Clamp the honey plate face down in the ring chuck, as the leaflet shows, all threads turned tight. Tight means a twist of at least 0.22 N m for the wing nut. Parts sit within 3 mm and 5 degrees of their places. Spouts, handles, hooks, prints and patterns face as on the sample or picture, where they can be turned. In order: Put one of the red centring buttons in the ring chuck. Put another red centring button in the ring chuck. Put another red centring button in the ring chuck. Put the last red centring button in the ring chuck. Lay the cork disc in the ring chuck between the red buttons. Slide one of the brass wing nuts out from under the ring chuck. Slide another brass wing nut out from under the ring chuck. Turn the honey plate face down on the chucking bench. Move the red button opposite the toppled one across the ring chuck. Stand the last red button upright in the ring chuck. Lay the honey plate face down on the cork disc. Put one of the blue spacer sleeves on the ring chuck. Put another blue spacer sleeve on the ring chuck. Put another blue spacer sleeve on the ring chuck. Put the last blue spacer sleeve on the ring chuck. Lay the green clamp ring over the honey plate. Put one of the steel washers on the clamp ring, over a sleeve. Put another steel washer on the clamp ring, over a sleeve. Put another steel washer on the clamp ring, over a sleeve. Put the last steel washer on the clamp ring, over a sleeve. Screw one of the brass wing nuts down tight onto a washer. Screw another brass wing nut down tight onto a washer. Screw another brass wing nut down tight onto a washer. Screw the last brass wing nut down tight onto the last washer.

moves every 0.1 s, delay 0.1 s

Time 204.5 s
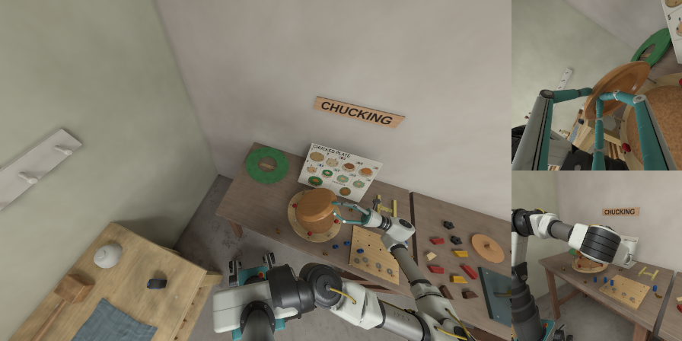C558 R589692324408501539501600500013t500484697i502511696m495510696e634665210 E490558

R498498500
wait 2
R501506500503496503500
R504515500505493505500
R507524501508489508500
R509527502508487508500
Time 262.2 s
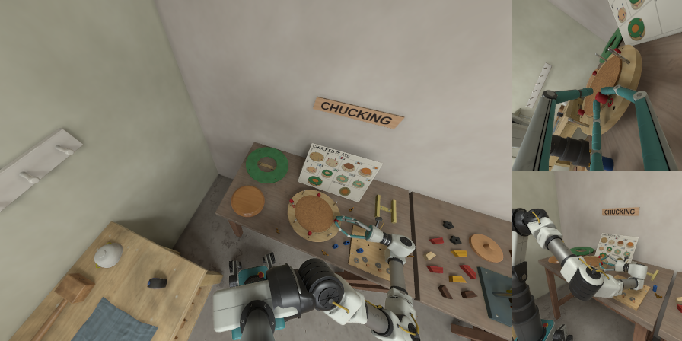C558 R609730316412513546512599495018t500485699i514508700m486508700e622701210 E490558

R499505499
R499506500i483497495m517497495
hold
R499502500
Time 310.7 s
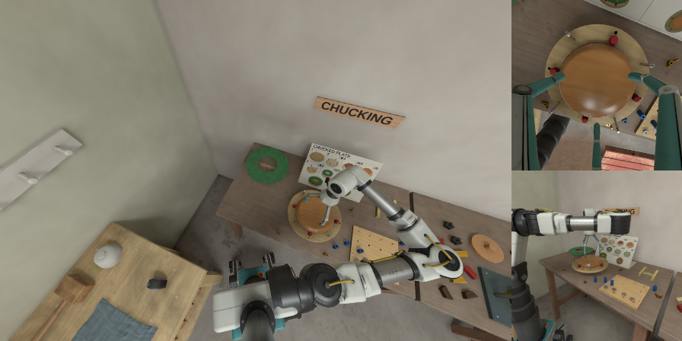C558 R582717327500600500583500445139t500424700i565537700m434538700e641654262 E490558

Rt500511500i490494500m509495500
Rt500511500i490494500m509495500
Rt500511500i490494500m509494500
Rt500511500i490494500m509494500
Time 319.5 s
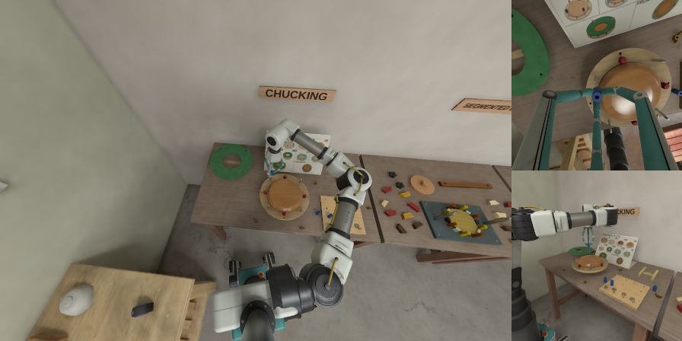C558 R521708378500600499561499420015t500486698i512507699m488507699e594647329 E490558

R499502500
hold
Ri480491492
hold
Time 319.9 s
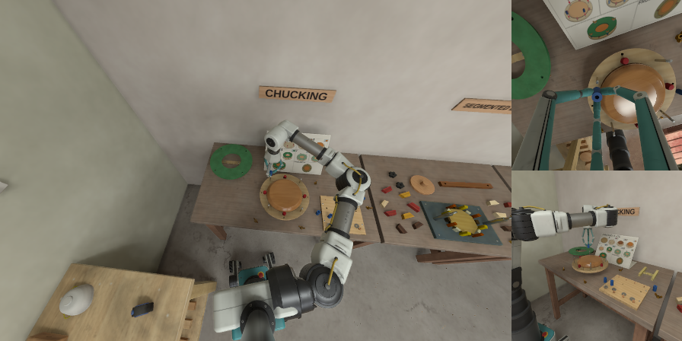C558 R520710379500600500560500420015t500486698i512507699m488507699e594647329 E490558

hold
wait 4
R499500499
R500502500t500511497m520491492
R500504501
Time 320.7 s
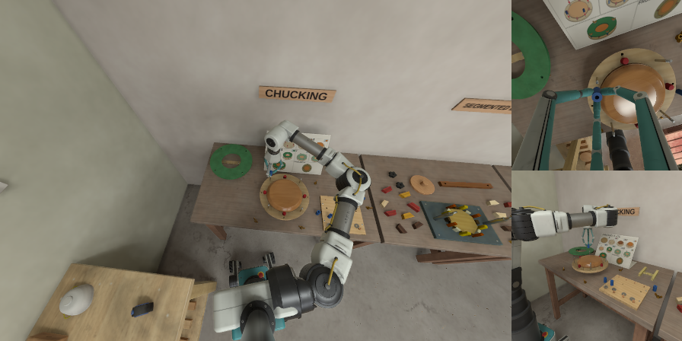C558 R520710379500600500560500420015t500487698i512508699m488507699e594648329 E490558

R500506502500501500500
R501506502
R501506501
R501506501
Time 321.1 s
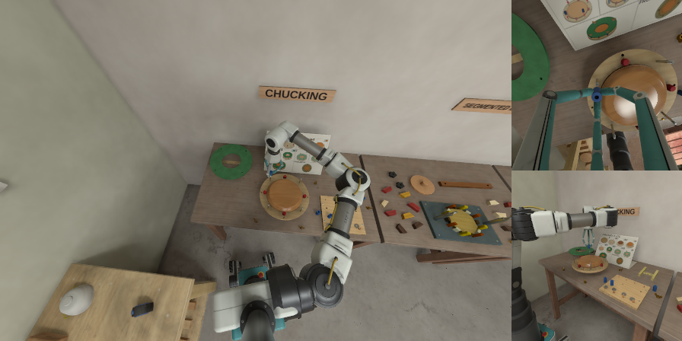C558 R521712380500600500559500419015t500486699i512508699m489508699e594648329 E490558

R501506501
R500506502
R500506502499500500500
R500506502m519489492
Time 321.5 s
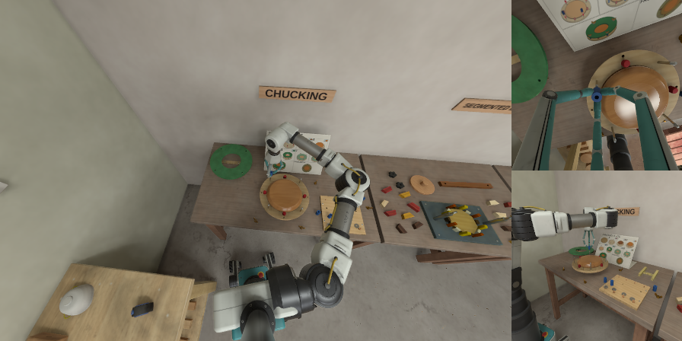C558 R521714380500600500559500419015t500486699i512508699m489508699e594649329 E490558

R500506501
R500506500
R500506499
R499506498
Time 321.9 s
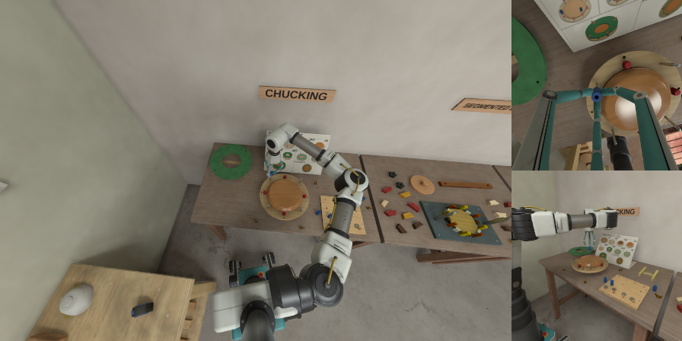C558 R522716381500600499559499419015t500486699i512507699m488508699e593651330 E490558

R499505498
R499503498
R499501499
hold
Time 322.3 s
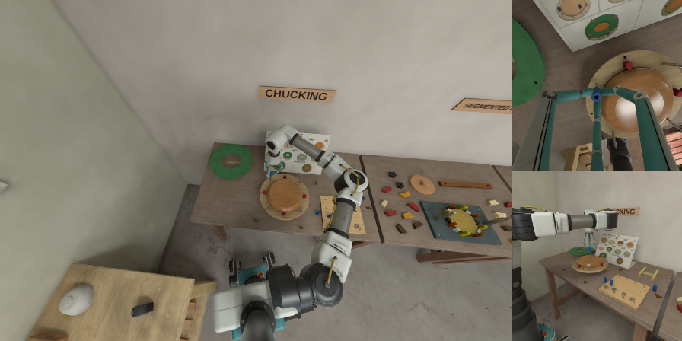C558 R522718381500600499559499419015t500486699i512507699m488508699e594651330 E490558

hold
hold
R499508499
R499517499
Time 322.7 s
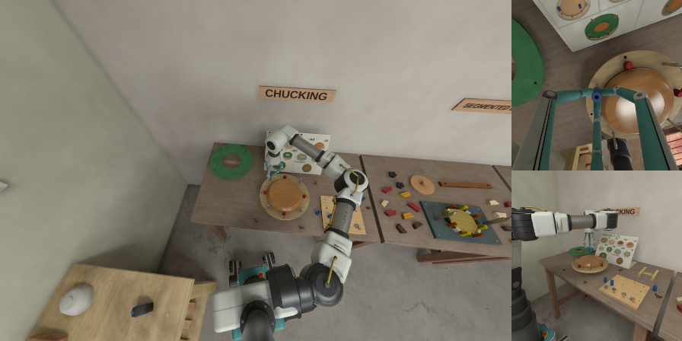C558 R522719381500600499559499419015t500486699i512507699m488508699e594652330 E490558

R500527499
R500530499
R499528498
R499522499t500509497i486493494m514491494
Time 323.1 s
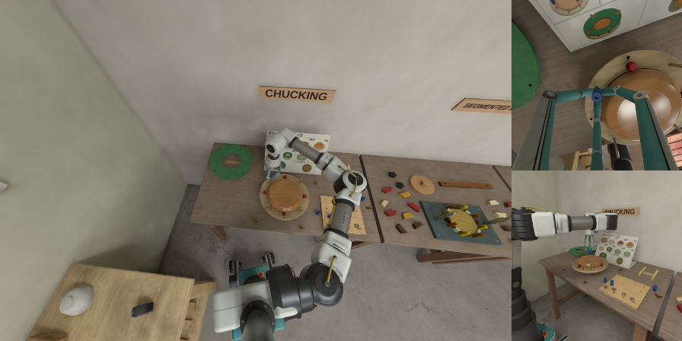C558 R522726381500600499559499419015t500486699i512507699m488508699e594655330 E490558

Rt500503499i495497498m505497498
R499506499t500499500i501500500m500501500
Rt500499500i501501500m499501500
Rt500498500i501501500m499501500
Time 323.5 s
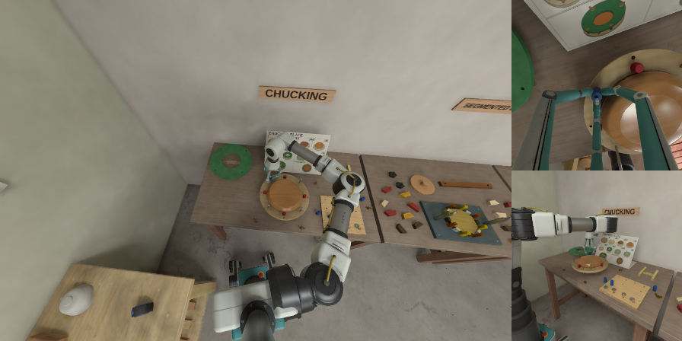C558 R522731381500600499559500419017t500485699i513508699m487508699e594657329 E490558

Rt500498500i501501500m498501500
Rt500494500i505503500m495503500
hold
Ri504502500m496502500
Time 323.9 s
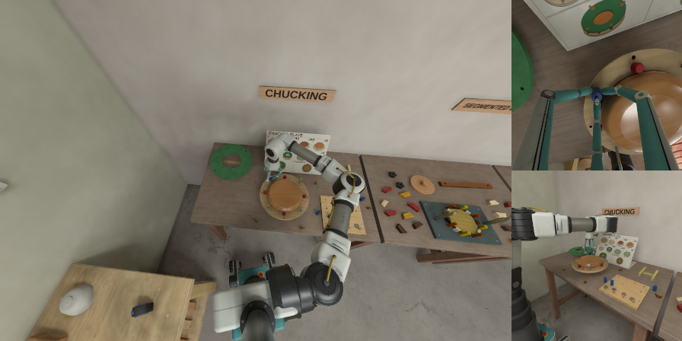C558 R522732381500600499559500419023t500482699i515509699m485510699e594657329 E490558

Rt500498500
Ri501500501
Rt500499501
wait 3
R499489499
R499478499t500499500i502501500m498501501e502489499
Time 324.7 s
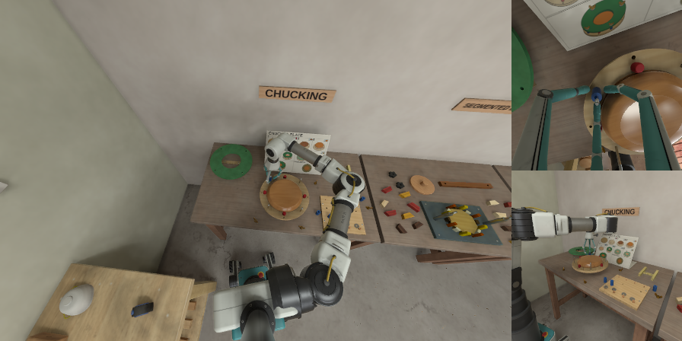C558 R522732381500600499559500419033t500477700i519511700m481512699e594657329 E490558

R499466499
R502460497
R515467487500495500500m499500500
R531477476500489500500
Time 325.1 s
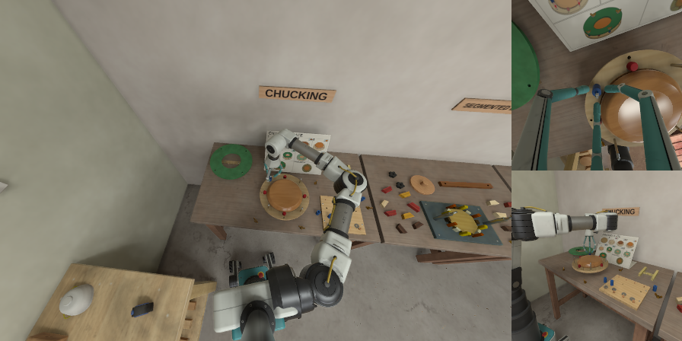C558 R522724381500600500559500419036t500476700i521512700m479513700e594653329 E490558

R548490465500483500500
R560498457501479500500
R565503452500476500500
R568505450500475500500
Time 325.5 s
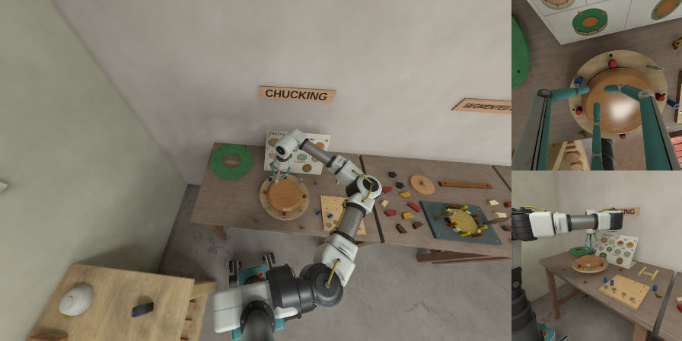C558 R534719373500600500570500429036t500476700i521512700m479512700e607652321 E490558

R568505450500475499500
R568506450500475499500
R568506450500475499500
R568506449499475499500
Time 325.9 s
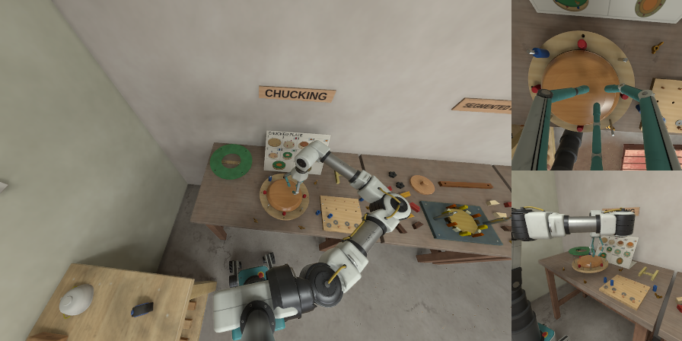C558 R555721358500600501587501450036t500476700i521512700m479512700e625653302 E490558

R568506450499476499500
R566507451499476499500
R560512455500478500500
R551517462500481500500
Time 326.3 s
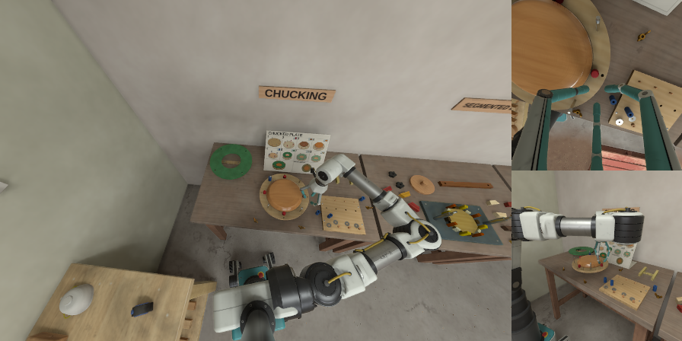C558 R577723343500600501597500475036t500476700i521512700m479512700e637654277 E490558

R535521473500487500500
R521522484499492499500
R509516492
hold
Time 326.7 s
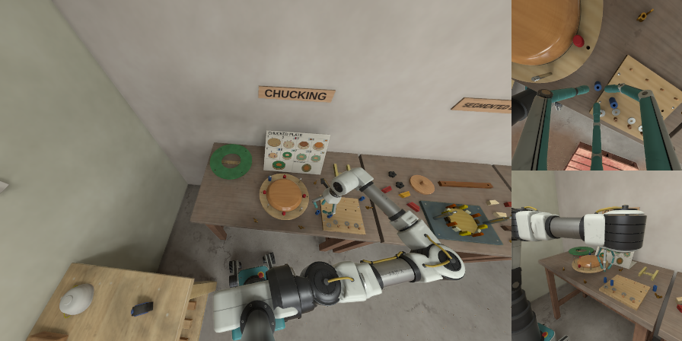C558 R590729333500600501600500492036t500476700i521512700m479512700e641654260 E490558

hold
R499500499
hold
hold
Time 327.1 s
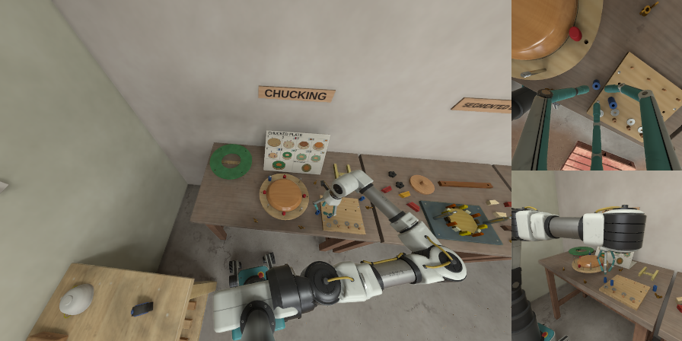C558 R591732332500600500600500493036t500476700i521512700m479512700e641654259 E490558

hold
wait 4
R499506499
R498513499
R498521499
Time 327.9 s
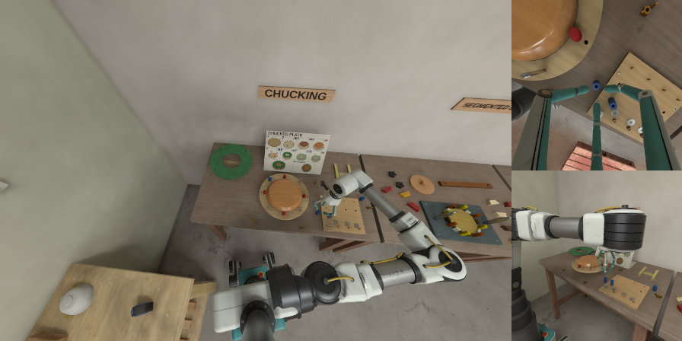C558 R591732333500600500600500493036t500476700i521512700m479512700e641654259 E490558

R498525499
R499526500501500501500
R499525499
R499522499
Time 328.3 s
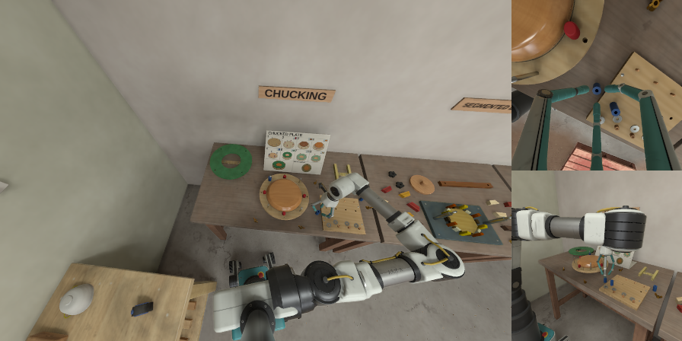C558 R591740333500600500600500493036t500476700i521512700m479512700e641654260 E490558

R499519499
R499513499
hold
hold
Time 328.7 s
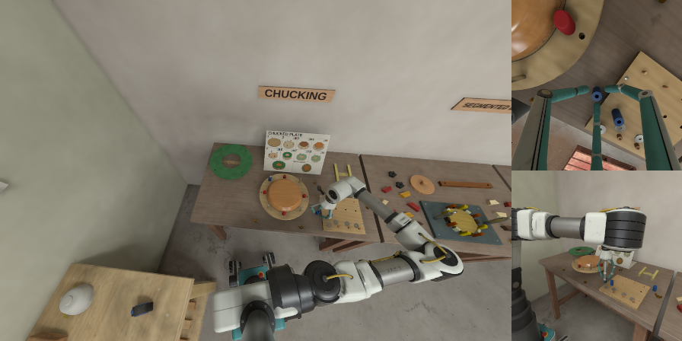C558 R591747333499600500600501493036t500476700i521512700m479512700e641654261 E490558

Rt500504500i497498500m503498500
Rt500509500i492495500m508495500
Rt500503499i497498499m503498499
Rt500507498i490494497m509495497
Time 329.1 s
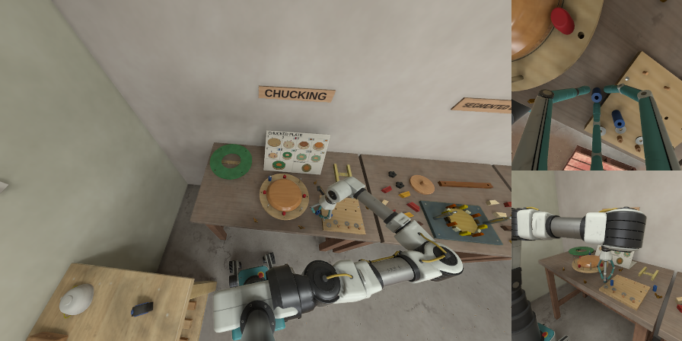C558 R591747333499600501600501493029t500480700i518511700m481511700e641654261 E490558

Rt500504500i497498500m503498500
Rt500503501
Rt500500499i499499500m501500500
Rt500506497i491495496m509495496
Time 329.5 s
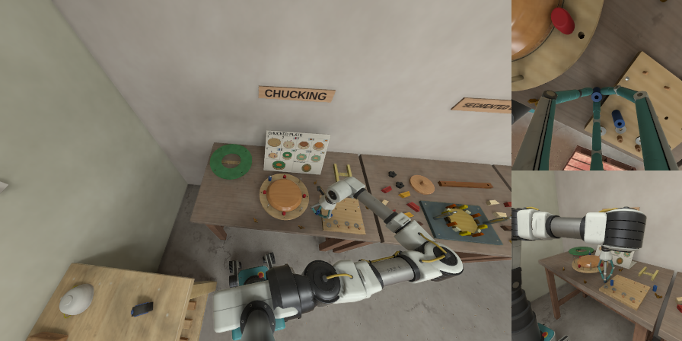C558 R591747333499600501600501493019t500485700i513508700m486508700e641654261 E490558

Rt500512495i484491493m516491493
Rt500513496i483491493m517490493
hold
hold
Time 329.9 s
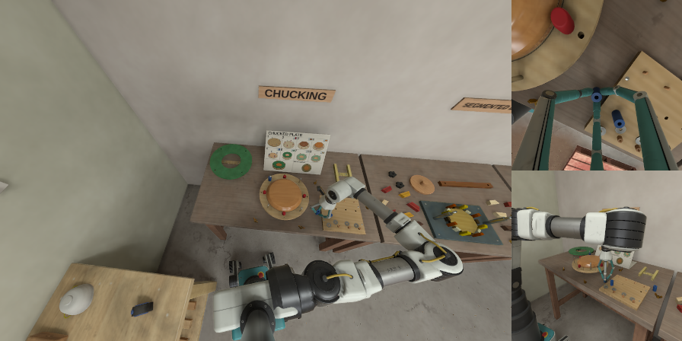C558 R591747333499600501600501493015t500486698i512507698m488507698e641654261 E490558

R499488499
R499476499
R499459499e502501493
R498447499e502501493
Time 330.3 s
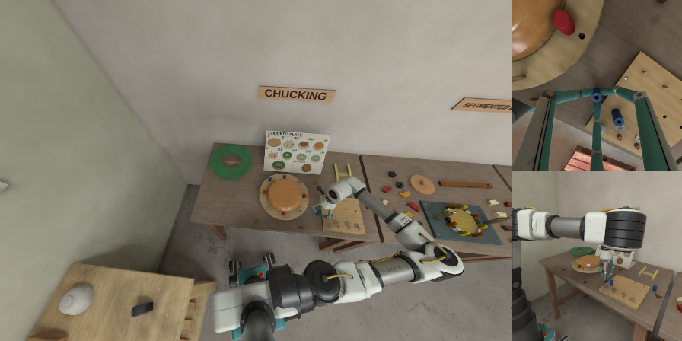C558 R591745333499600501600501493015t500486698i512507698m488507698e641654260 E490558

R490435499500498500500e500501500
R479430500500494500500
R458438500499488500500
R439453501499483499500
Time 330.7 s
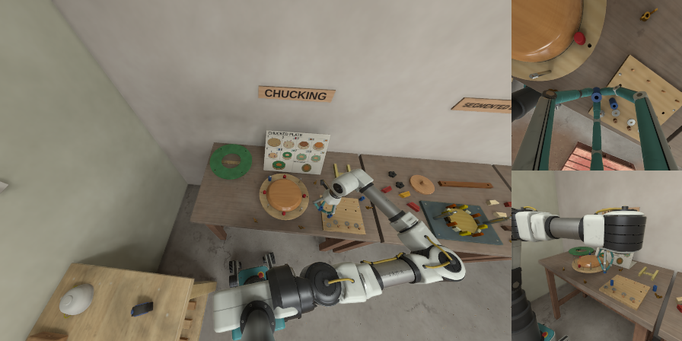C558 R589727333499600501600501495015t500486698i512507698m488507698e641654260 E490558

R424470501499479499500
R416481501500478500500
R413487501500477500500e472494573
R412490500500476500500
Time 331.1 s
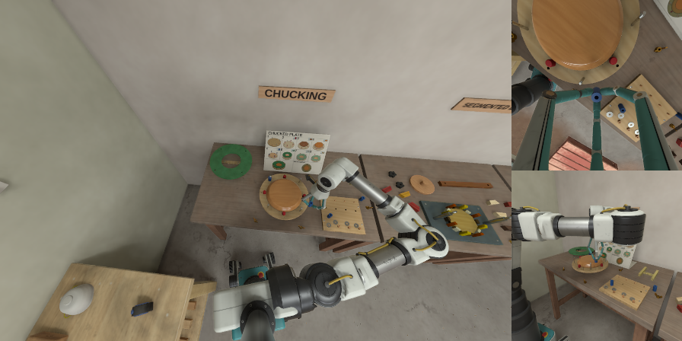C558 R568715334500600500599500515015t500486698i512507698m488507698e636653278 E490558

R412491501500476500500
R413491501500476501500
R419492500500478501500
R427492500500480501500
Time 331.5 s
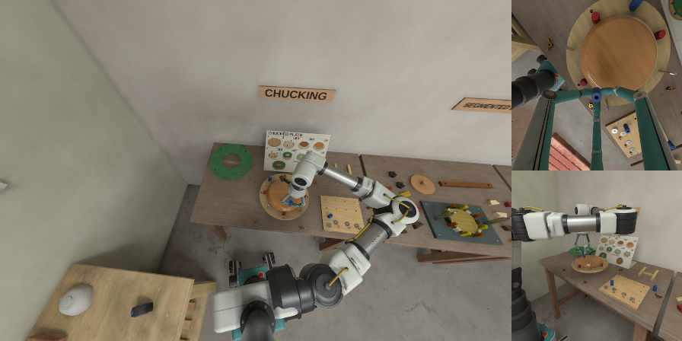C558 R541712334500600500592500540015t500486698i512507698m488507698e623650303 E490558

R442494500500485501500e459494540
R457495499500489501500
R475496499500493501500t500511496i484492493m516489493
hold
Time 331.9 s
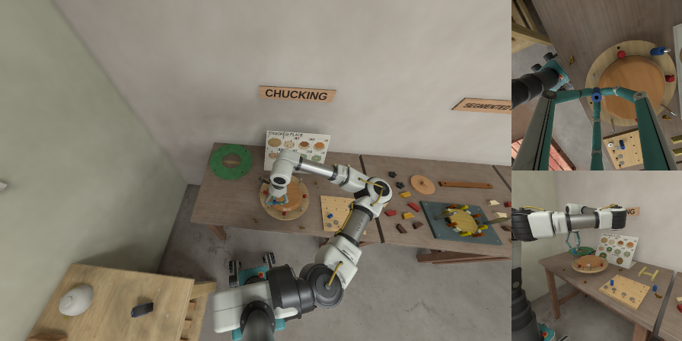C558 R522710334500600500582500557015t500486698i512507698m488507698e608648319 E490558

hold
R498499499
hold
hold
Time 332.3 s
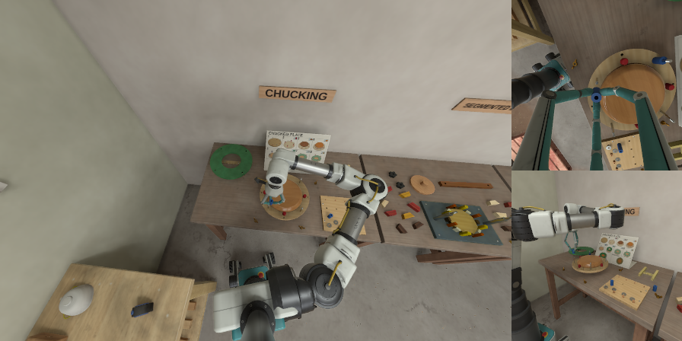C558 R519710334499600500580501559015t500486698i511507698m487507698e606648321 E490558

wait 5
R499500499
R498502499
R497504500
R497506500
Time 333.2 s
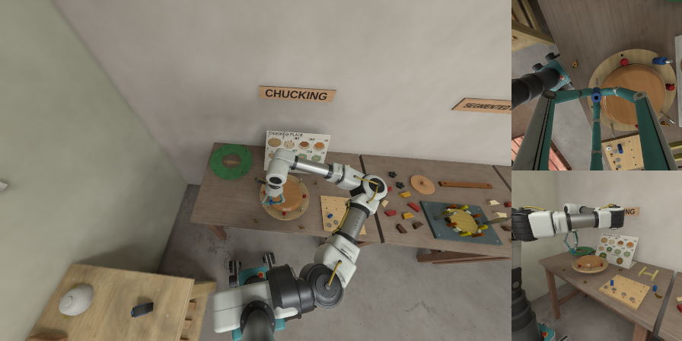C558 R519710335499600500580501559015t500486698i511507698m487507698e606648321 E490558

R497506500
R497507500
R496506500
R496507500
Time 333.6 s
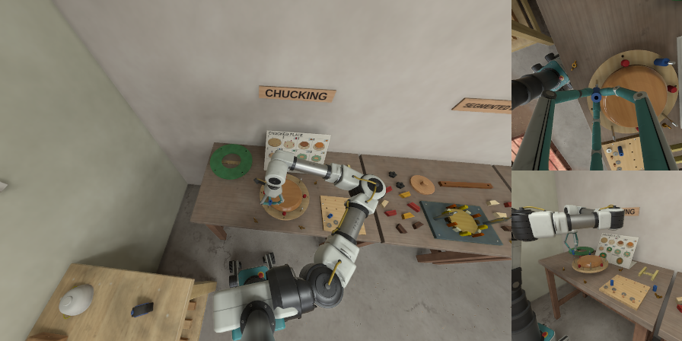C558 R518712335499600500581501559015t500486698i511507698m487507698e605649322 E490558

R496506500501501499500t500510497i485491494m517490492
R497506500
R497506500
R498506500500500500500
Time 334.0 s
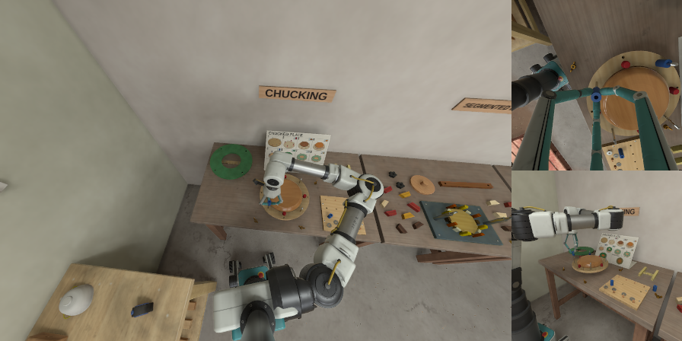C558 R517715335500600500581500559015t500485698i511506698m488507698e604650323 E490558

R499507500
R499507499
R499507499
hold
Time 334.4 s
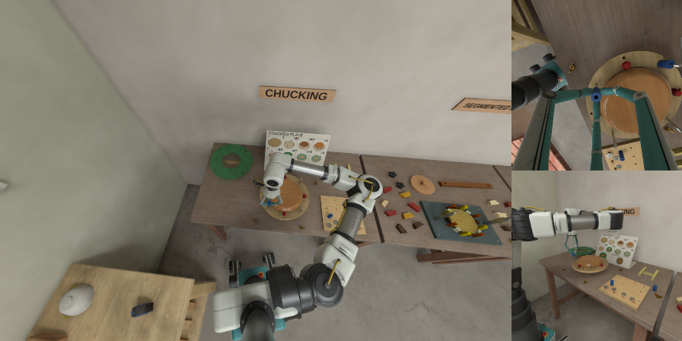C558 R517717336500600500581500559015t500485698i511506698m488507698e604651323 E490558

hold
hold
hold
R499508499
R499518499
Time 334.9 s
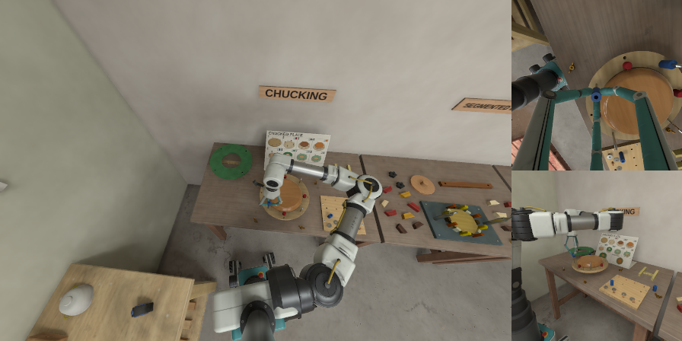C558 R517718336499600500581500559015t500485698i511506698m488507698e604652323 E490558

R500527499
R500531499
R499528498
R499522498t500508497i488494495m512492495
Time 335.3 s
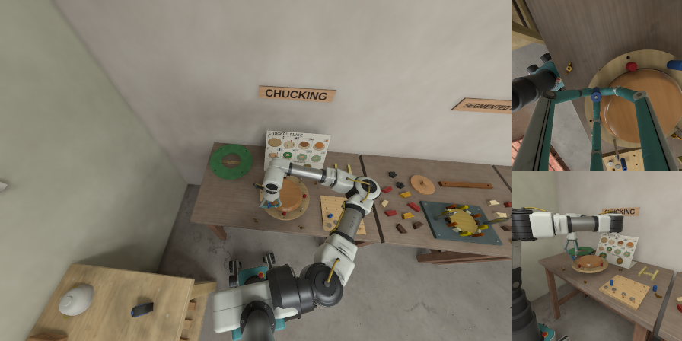C558 R517727336500600500581500559015t500485698i511506698m488507698e605655323 E490558

R499514499t500503500i496498499m504497499
Rt500499500i501500500m499500500
Rt500499500i501501500m499501500
Rt500498500i502501500m499501500
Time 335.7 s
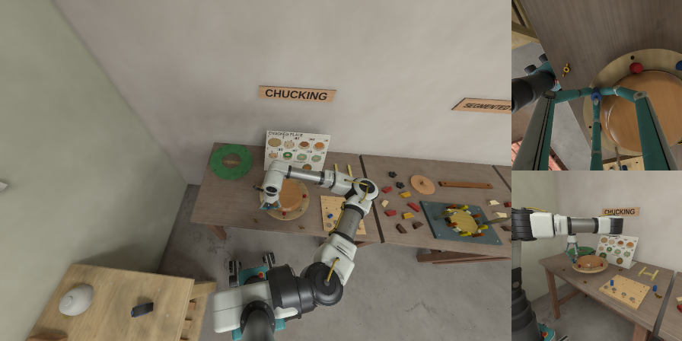C558 R517731336499600500581500559018t500484699i513507698m486507698e605658323 E490558

Rt500498500i502501500m498501500
Rt500496500i503502500m497502500
Rt500497500i504502500
Rt500497500i504503500m497502500
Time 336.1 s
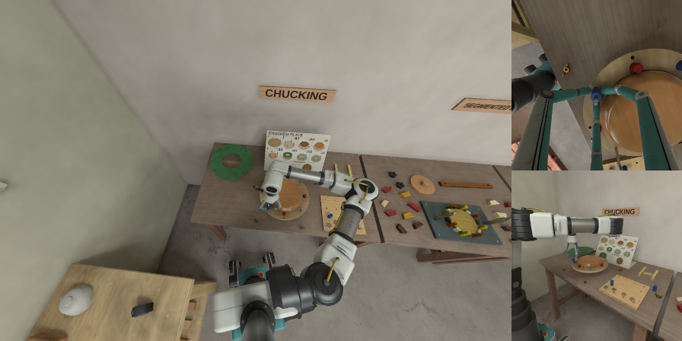C558 R517732336499600500581500559024t500480699i515508698m484509698e605658323 E490558

Rt500498501i503502501m498502501
Ri502502501m498501501
Rm498501501
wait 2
R499489498
R499479498t500498500i502501500m498501500
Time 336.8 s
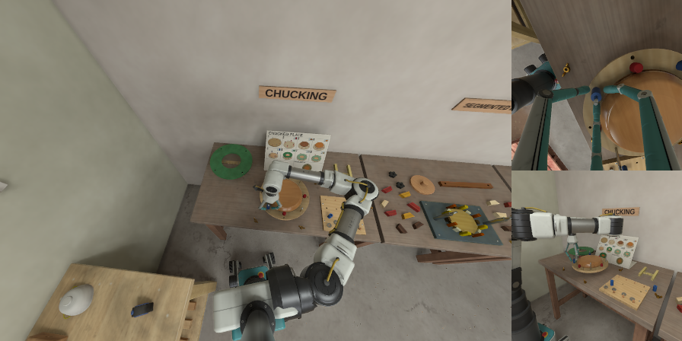C558 R517731336499600500581500559032t500478700i519511699m480511699e605658323 E490558

R499467498e503484498
R500460498m499501500
R506454498
R517453497
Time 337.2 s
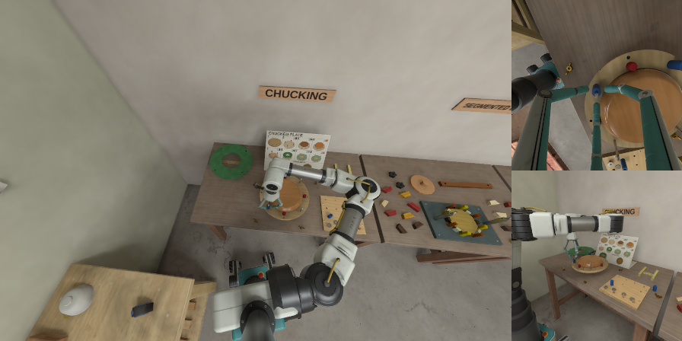C558 R517724336499600500581500559036t500476700i521512699m479512699e605654323 E490558

R538466495
R558481492
R573497490
R579504490
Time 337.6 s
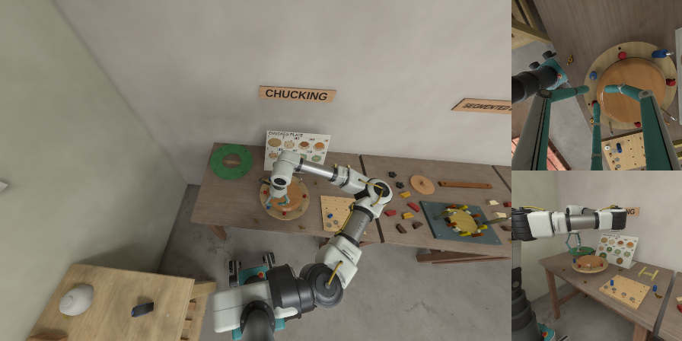C558 R527712335499600500581500559036t500476700i521512699m479512699e613650316 E490558

R581507490
R581508490
R581507489
R581507489
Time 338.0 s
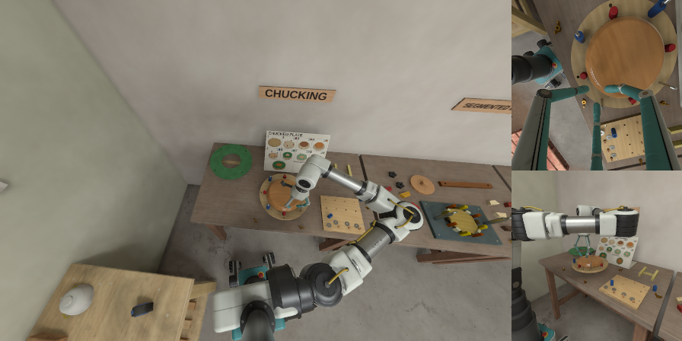C558 R551714332499600500581501559036t500476700i521512699m479512699e630653293 E490558

R581508489
R581508490
R581509490e515502426
R579509490e509503434
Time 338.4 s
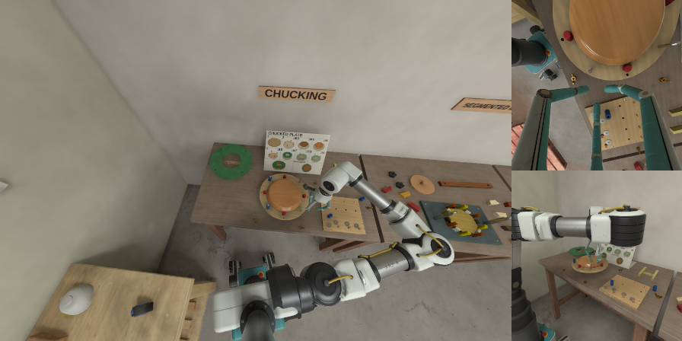C558 R577717330499600500581501559036t500476700i521512699m479512699e640653267 E490558

R572514490e505504443
R560519492
R541523494
R524523496
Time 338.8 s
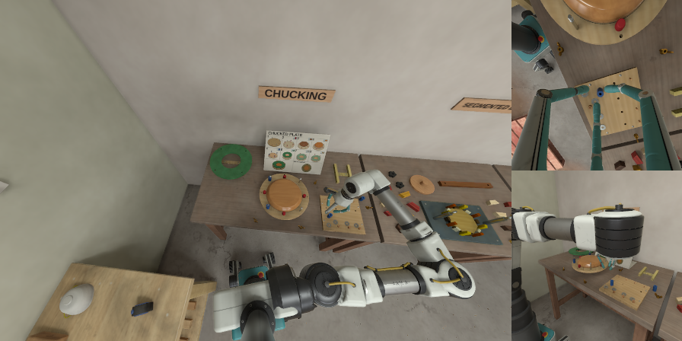C558 R600722327499600500581501559036t500476700i521512699m479512699e642654249 E490558

R510516498
hold
hold
hold
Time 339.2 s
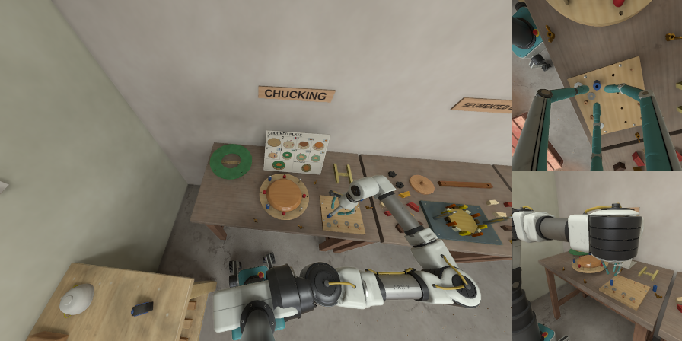C558 R606728327499600500581501559036t500476700i521512699m479512699e642654245 E490558

hold
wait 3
R499506499500500499500
R499514499
R499522499
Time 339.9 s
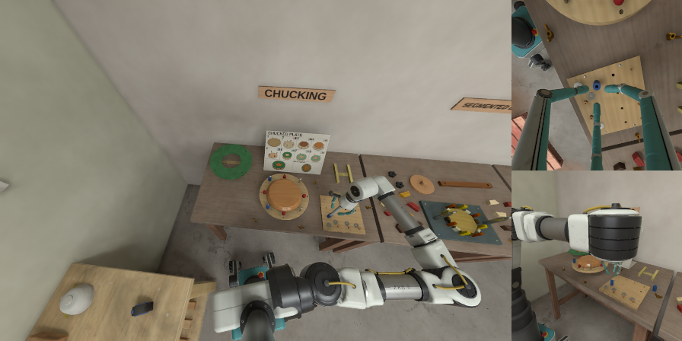C558 R606729327500600500581500559036t500476700i521512699m479512699e642654245 E490558

R499526500
R499527499
R499526499
R499523499
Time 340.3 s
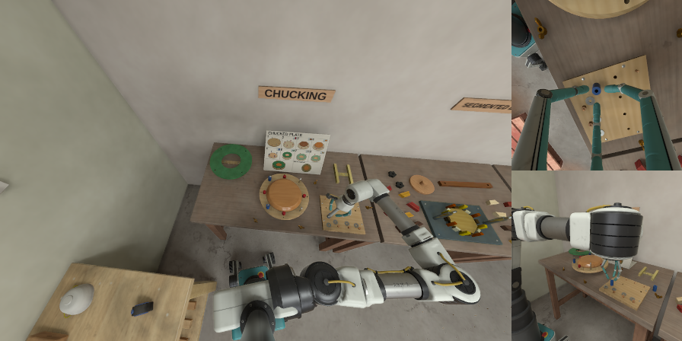C558 R606737327500600500581500559036t500476700i521512699m479512699e642654246 E490558

R499519499
R499512499
hold
hold
